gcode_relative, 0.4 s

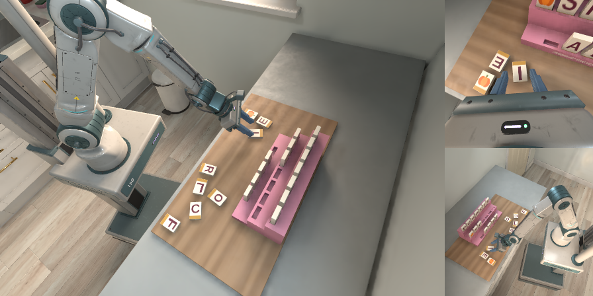R 535 226 57, 62 15 -77, 22 -98 -1, 47. Base. Camera 669 -281 718, -26 50 -83, 95 30 -11

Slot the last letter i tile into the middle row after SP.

G91 G1 X0.6 Y-0.1 Z-9.3
